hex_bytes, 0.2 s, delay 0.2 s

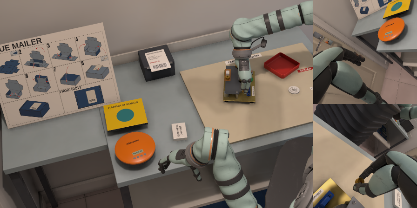R 216 1133 1155, 0 100 1, -6 1 -100, 4, tips 13 27 105, 13 50 105, 5 37 52. L -16 1028 740, 0 100 0, 92 0 -40, 81, tips 13 10 103, 18 -89 104, 3 -89 105. Base. Camera 1222, -6 71 70, 100 8 0

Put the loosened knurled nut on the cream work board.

87784781A7F18049C5FFF800800800800800800800800800800800800800800800000800800800800800800800800800800800800
